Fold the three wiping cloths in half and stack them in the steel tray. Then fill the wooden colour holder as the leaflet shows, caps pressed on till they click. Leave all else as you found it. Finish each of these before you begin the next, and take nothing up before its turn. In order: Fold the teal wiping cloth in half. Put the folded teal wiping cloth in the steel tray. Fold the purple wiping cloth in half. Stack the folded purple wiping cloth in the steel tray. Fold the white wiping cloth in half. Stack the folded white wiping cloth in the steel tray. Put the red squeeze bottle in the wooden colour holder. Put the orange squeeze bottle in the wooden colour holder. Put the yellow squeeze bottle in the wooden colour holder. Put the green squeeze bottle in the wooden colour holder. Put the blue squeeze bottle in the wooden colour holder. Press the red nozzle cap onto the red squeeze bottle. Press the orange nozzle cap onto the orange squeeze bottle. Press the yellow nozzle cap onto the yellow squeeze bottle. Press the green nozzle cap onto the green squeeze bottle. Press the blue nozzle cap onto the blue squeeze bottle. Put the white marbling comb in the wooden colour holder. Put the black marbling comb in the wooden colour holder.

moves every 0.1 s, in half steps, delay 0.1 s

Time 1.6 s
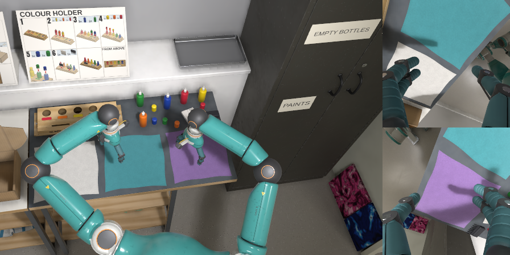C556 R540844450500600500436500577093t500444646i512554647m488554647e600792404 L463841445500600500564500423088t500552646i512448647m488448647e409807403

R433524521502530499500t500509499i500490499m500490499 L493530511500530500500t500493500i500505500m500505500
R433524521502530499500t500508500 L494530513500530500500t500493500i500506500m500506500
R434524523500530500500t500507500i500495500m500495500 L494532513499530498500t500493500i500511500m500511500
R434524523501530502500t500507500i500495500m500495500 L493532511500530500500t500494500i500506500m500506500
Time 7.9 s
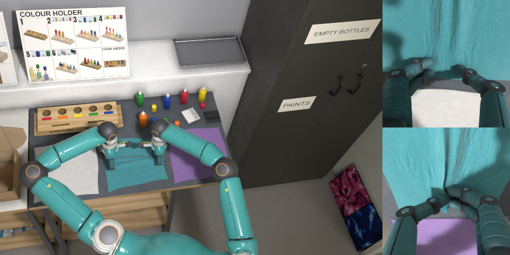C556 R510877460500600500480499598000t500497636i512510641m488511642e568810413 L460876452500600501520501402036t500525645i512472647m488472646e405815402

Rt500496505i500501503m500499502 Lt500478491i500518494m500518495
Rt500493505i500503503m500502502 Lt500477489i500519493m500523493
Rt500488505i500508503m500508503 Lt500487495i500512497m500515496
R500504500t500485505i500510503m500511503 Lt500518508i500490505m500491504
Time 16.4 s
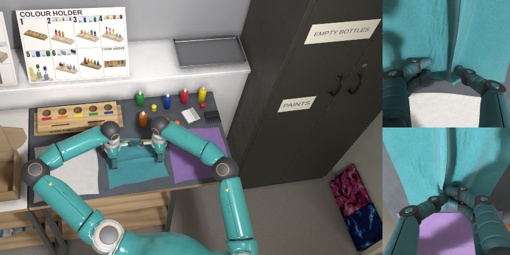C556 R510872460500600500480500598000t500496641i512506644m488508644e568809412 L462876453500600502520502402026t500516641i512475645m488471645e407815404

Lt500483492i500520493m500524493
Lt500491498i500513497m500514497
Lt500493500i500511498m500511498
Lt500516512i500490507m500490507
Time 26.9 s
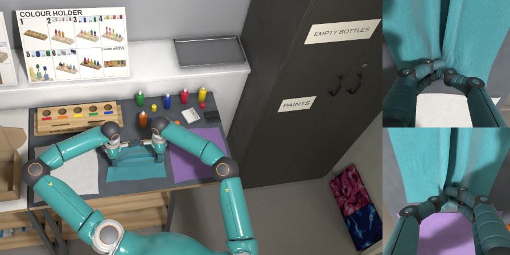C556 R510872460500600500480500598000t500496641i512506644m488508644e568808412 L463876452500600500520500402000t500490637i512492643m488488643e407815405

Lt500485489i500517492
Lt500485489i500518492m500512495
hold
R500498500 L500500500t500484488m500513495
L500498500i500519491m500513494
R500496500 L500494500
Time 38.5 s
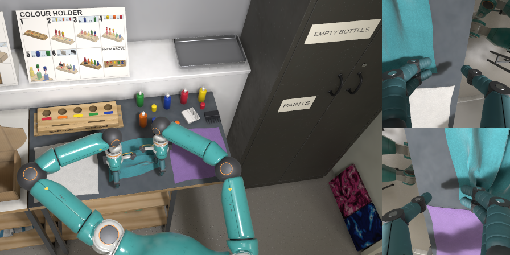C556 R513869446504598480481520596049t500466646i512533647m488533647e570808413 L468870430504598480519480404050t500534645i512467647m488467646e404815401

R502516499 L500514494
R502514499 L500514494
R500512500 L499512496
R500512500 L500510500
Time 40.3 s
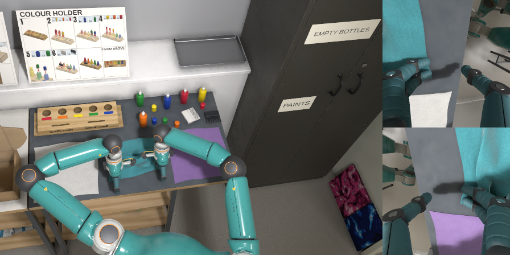C556 R515875441504598480481520596051t500466646i512534647m488535646e575808413 L468874426504598480519480404051t500534645i512465647m488467646e403816399

R505502477i500499500 L502500489i500502500
R503502480m500497500 L501500491
R503502484m500497500 L500500494
R503502490m500497500 L501500496
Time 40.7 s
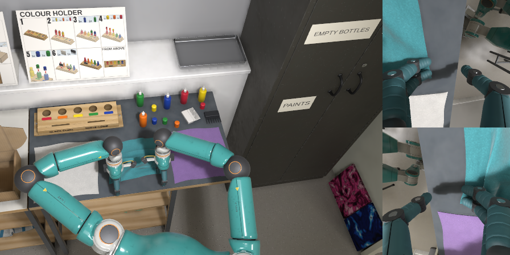C556 R516875437504598480480520596051t500466646i512534647m488534647e578806413 L469874424504598480519480404050t500534645i512467647m488467646e403815399

R501502496m500497500 Li500499500
Rm500497500 Li500499500
R499502498
Ri500498500
Rm500499500
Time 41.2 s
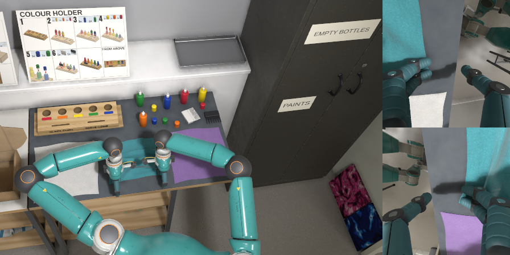C556 R516875435504598480481520596049t500466646i512534646m488531647e579806413 L469874423504598480519480404050t500534645i512467647m488467646e402815398

Rt500499500m500500501 Lm500499500
R500500500i500499500m500501500
Lt500501500i500499500
R500498500t500499500i500500501m500503500 L500496500m500499500
R500494500i500500501m500502500 L500494500
R500492500t500497500i500503500m500505500 L500494500t500503500i500497500m500497500
R500492500502500499500t500499500i500501500m500501500 L500494500t500501500i500499500m500499500
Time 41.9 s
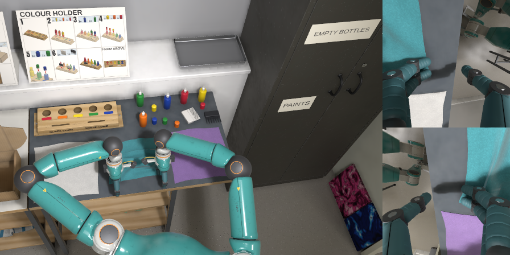C556 R516874435504598480480521596051t500465646i512533647m488533647e579805413 L469873423503598480519480404052t500535645i512466647m488466646e402815398

R499494498504500501500t500492500i500508499m500508500 L502494499504500501500t500507500i500492500m500492500
R499494496507500502500t500498500i500502500m500502500 L502494499509500501500t500502500i500498500m500498500
R499496496511500502500t500492500i500508500m500508500e509478490 L502496499511500500500t500508500i500492500m500492500
R499496496514500504500t500496500i500504500m500504500 L503498501511500502500t500504500i500497500m500497500
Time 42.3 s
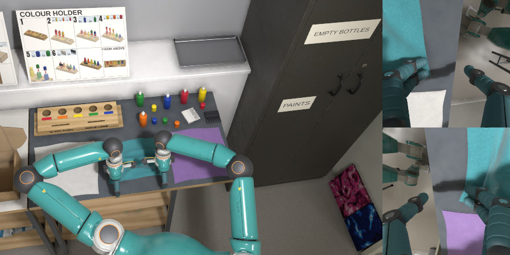C556 R516872435503599484480517597061t500460646i512538647m488538647e579804412 L469872423503599484519484403061t500540645i512462647m488462646e402815398

R499500496511500502500t500492500i500509500m500509500 L502502499511500502500t500509500i500491500m500491500
R499502496507500502500t500492500i500509500m500509500 L500504500509500501500t500508500i500491500m500491500
R499506498 L498506501
R500508500 L500506500
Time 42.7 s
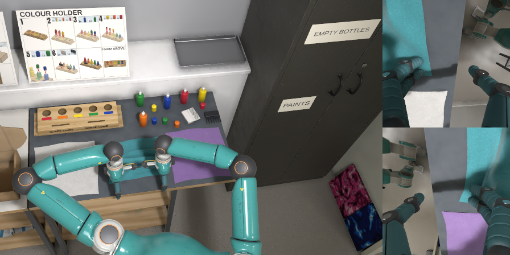C556 R515873434502600491480509598079t500452646i512548647m488548647e581800411 L469872423502600491520491402079t500549645i512452647m488452647e402815396

R503510501 L500508500
R500508500 L500508500
R500506500 L500506500
R500506500 L500506500
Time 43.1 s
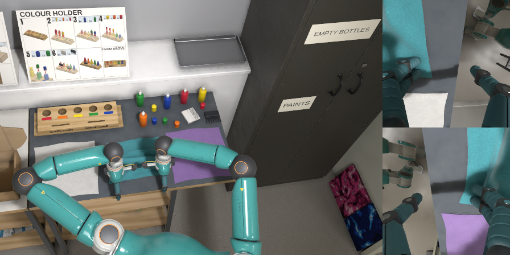C556 R515874434502600491480509598084t500449646i512550647m488550647e582801411 L469874423502600491520491402083t500551645i512450647m488450647e401815396

R500506500 L500506500
R500504500
R500504500
R500504500500500500500 L500504500
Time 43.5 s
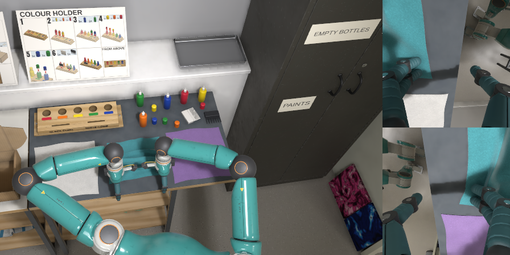C556 R515875434502600491480509598084t500449646i512550647m488550647e582801411 L469875423502600492520492402083t500551645i512450647m488450646e401815396

hold
R500504500i500500499
hold
R499504498 L499502498
R501504496 L501502496
R501504491 L502502493
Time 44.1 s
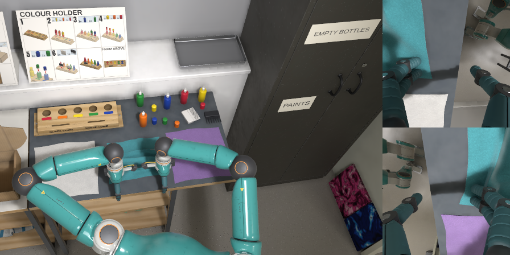C556 R515875434501600492480508598083t500449646i512550646m488550647e582801411 L469875423502600492520492402084t500551645i512450647m488450646e401815396

R504504488m500499500 L502502489
R505502483i500500501 L502502487i500502500m500502500
R503502480m500495500 L503502484498500501500m500503501
R503502480 L504502482i500504500
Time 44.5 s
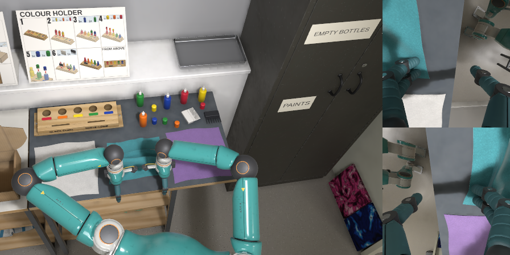C556 R516875432501600492480508598086t500449646i512550646m488554646e583800411 L469875422502600492520492402086t500550645i512448646m488448646e401815396

R503504480i500498500m500495500 L503502480m500504501
R503504480 L502502482
R504502482i500495500m500497501 L503502484m500507500
R504502486m500497501 L502502487i500500501
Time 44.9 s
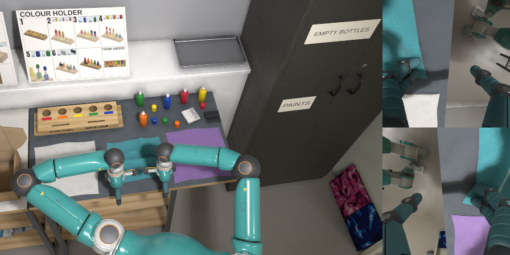C556 R517875428501600492480508598086t500449646i512553646m488550646e585799410 L470875418501600492520492402085t500551645i512451646m488446647e401815395

R502502489i500495501 L503502490i500499500m500508500
Re497494497 L502502493
Rm500495501
R501504497i500497500 Li500503501
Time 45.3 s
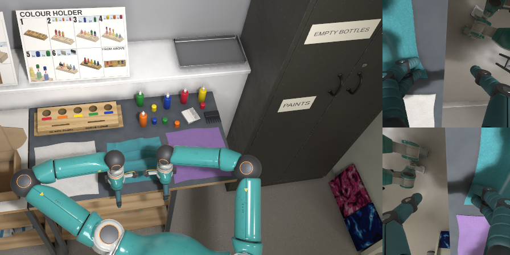C556 R517875426501600492480508598084t500449646i512550647m488551646e585798409 L470875416501600492520492402083t500551645i512448646m488452646e401815395

Rm500495500 Lm500501501
Li500504501
Li500505500m500500501
Ri500499500m500495500 Li500505500m500499500
Li500505500m500498500
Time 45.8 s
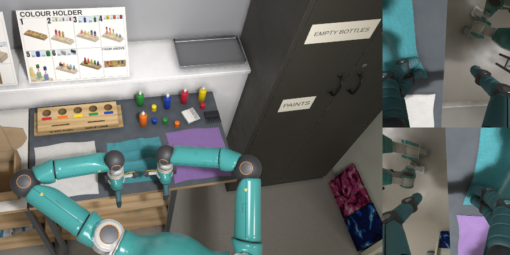C556 R517875426501600492480508598083t500449646i512549647m488550646e585798409 L470875416501600492520492402082t500551645i512449646m488453647e401815395

R501502496i500499500 L501502497497500499500i500501500
R501502491i500499500 L501502496496500499500i500499500m500498500
R502502489497500499500i500499500m500497501 L502500493496500499500m500498500
R504502486495500498500i500499500 L502500489493500498500
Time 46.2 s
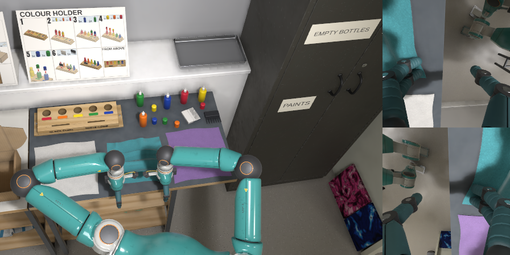C556 R517875425501600492480508598083t500449646i512550646m488549646e585797409 L471875415501600491520491402083t500551645i512451646m488450647e401815395

R505502483 L502500487491500499500i500499500
R504502482496500499500 L502498487491500499500
R504502482496500499500 L504498486490500497500m500504500
R504502482494500500500i500501500 L504498486490500497500m500505500
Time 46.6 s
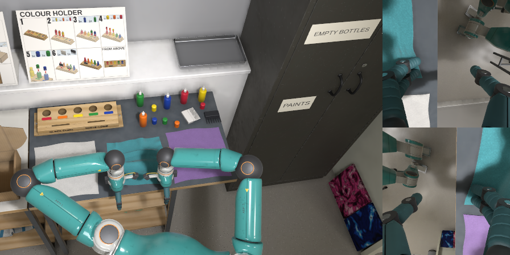C556 R518875422502600491480510597084t500449646i512549646m488551647e586797409 L471874413502599486520486403086t500551645i512449646m488446646e401815395

R504502482 L502500487491500499500m500506500
R503502484495502498500m500494500 L502500487493500498500
R503502484 L502498487493500498500i500502501
R502502487496500499500m500494500 L500500489494500500500
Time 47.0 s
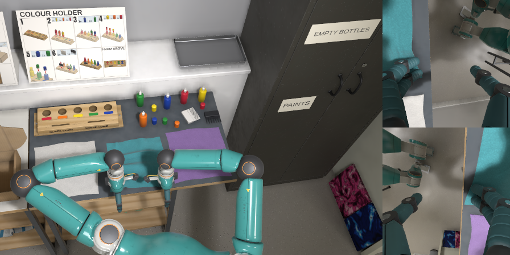C556 R519875419503599488481512597084t500449646i512550646m488551647e587797409 L472873410504598481520481404084t500551645i512447646m488451646e400815395

R502502489 L502500493496500499500i500504501m500499500
Ri500499500 L501502496496500499500i500506500
L501502497m500498500
Ri500497501 Li500507500
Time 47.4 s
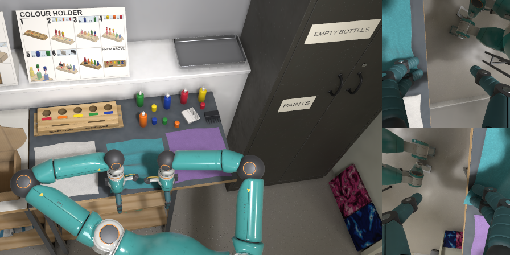C556 R519875417502599487480513597084t500449646i512552646m488549646e587796409 L472873409504598479520478404084t500551645i512448646m488451646e400815394

Li500505501
hold
Rm500498501 Li500501500
Ri500495500 L500500500i500498500
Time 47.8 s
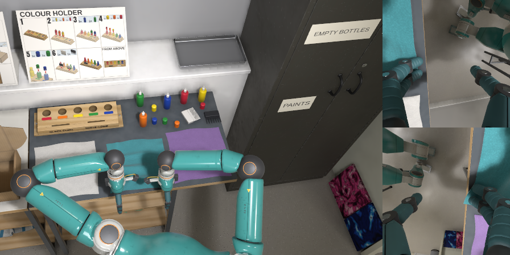C556 R519874417502599487480513597083t500449646i512552647m488547647e587796409 L472873409504598478520478404082t500551645i512453647m488450646e401815395

R499496498m500502500 L500494500m500500501
R499488498t500501500 L500486500t500499500i500501500m500502501
R500478500t500504500i500499500m500497499e505506502 L500478500502500499500i500500499m500502500
R499474504i500498500m500498500e508512506 L499474504504500501500t500496500i500502500m500504500
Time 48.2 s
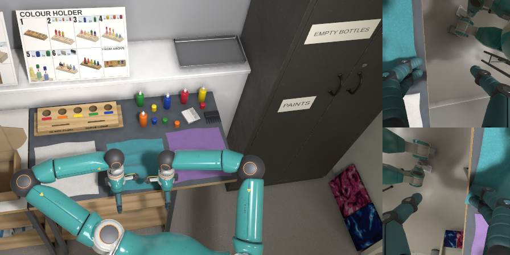C556 R519873417503599487480513597081t500450646i512548647m488548647e587796408 L472871408504597478520478404082t500550645i512452647m488451647e401815395

R499478515500500500500t500506500i500495500m500496500e503506503 L499478515504500501500t500492500i500504500m500504500
R496484525503500501500t500502500i500496500e496502501 L497484527504500501500t500497500
R494490532504500501500t500502500i500497500 L495492534505500502500t500498500m500504500
R494494538504500501500t500504500i500495500m500495500 L494496538507500502500t500499500i500504500m500505500
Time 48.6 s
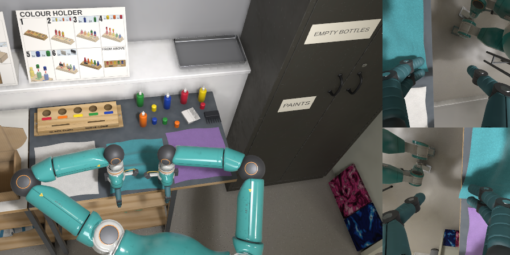C556 R518868420502599488481512597073t500455646i512544647m488544647e588797409 L471867413504598482520481404073t500545645i512456647m488455647e401814395

R493496541504500501500t500517498i500486499m500486499 L495498540507500502500t500498500i500504500
R493496541506500500500t500504500i500495500m500495500 L495498540507500502500t500496500i500505500m500505500
R494496538506500500500t500505500i500496500m500496500 L494498538507500502500t500495500i500504500m500505500
R494498538505500502500 L495498540509500501500t500495500i500505500m500505500
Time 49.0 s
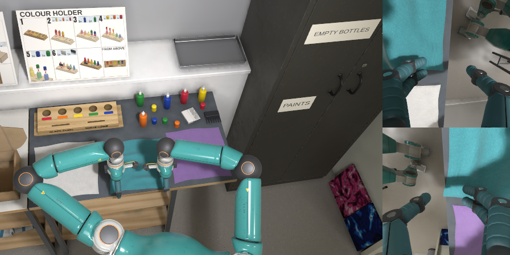C556 R517867429502600492481509598055t500464645i512536646m488535646e586799410 L470866421502599487520486403066t500543645i512460647m488460647e402815397

R495498540505500502500t500501500i500499500 L495498540509500501500t500495500i500505500m500505500
R493496541504500501500t500503500i500496500m500496500e485502501 L495498540507500502500t500495500i500505500m500505500
R492496539506500500500t500507499i500495499m500495499e483500500 L493498541507500502500t500495500i500505500m500505500
R492494539507500502500t500504500i500496500m500496500e485502501 L493498541507500502500t500495500i500505500m500505500
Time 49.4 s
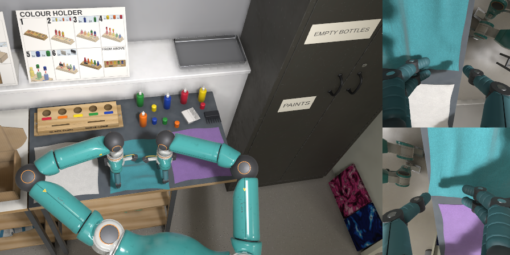C556 R516866438501600495481505598051t500466645i512534646m488534647e583800411 L469866430501600492520492402054t500537646i512465647m488466647e403815399

R495496540t500502500 L495498540507500502500t500495500i500505500m500505500
R495496540504500501500t500510498i500492499m500492499 L495498540507500502500t500495500i500505500m500506500
R492496539506500500500t500504500i500497500m500496500 L494498538509500501500t500495500i500505500
R494496538507500502500t500504500i500496500m500496500 L494498538509502501500t500495500i500505500m500505500
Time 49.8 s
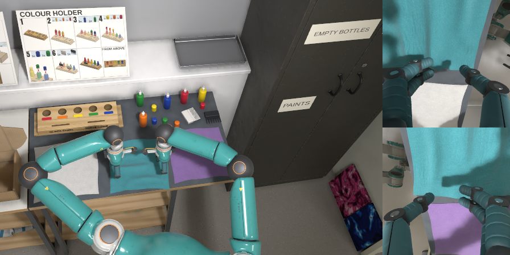C556 R514865447500600499481501598037t500473644i512528646m488528646e580802411 L467865439500600497520497402042t500531646i512471647m488472647e405815402

R495496535t500500501i500500501 L495498535t500497500i500501500m500501500
R495498529504500501500t500507498i500494499m500494499 L495498529504500501500t500492498i500506498m500507498
R495498523t500501500i500497500m500497500 L497498522504500501500t500497500i500503500m500503500
R496498514t500506499i500495499m500495499 L499500515504500501500t500493498i500506499m500507499
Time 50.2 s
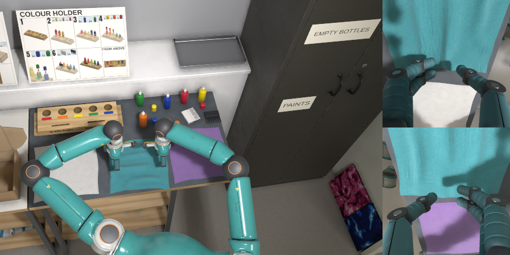C556 R513865454500600502481498598030t500477644i512525646m488524646e576804412 L466865447500600501520501402031t500524645i512476646m488477646e406815404

R498500507t500514496i500489497m500489497 Lt500501501i500499501m500499501
Rt500502500i500498500m500498500 Lt500501501i500500501
Rt500494502i500503501m500503501 L500500500m500498500
Rm500506502 Lm500499500
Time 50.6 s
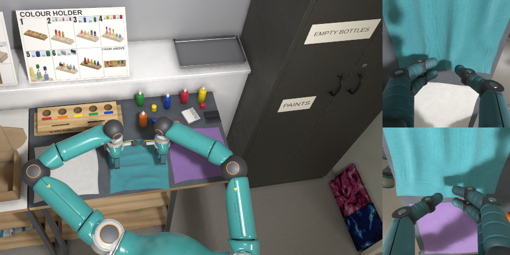C556 R513865455500600502481498598017t500484643i512518645m488518645e575805412 L466865448499600503520503402029t500523645i512477647m488478647e407816405

Ri500503501
R500502500i500501501 L500502500
R500506500 L500506500
R502512499 L498512501
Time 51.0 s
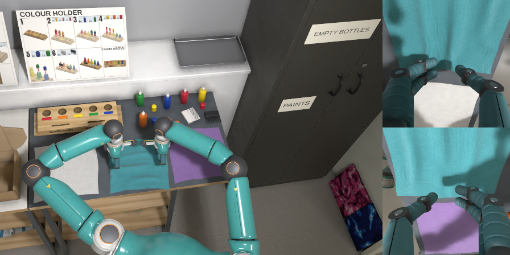C556 R513865455500600502481498598029t500477645i512523646m488522646e575805412 L466865448499600503520503402029t500524646i512477647m488477647e407816405

R502516499t500501500 L498516501t500499500m500501500
R500518500t500501500i500499500 L498518501
R499520498e503504501 L499520503t500499500i500502500
R501522497t500503499i500496499m500497499e504502501 L499522503i500501500
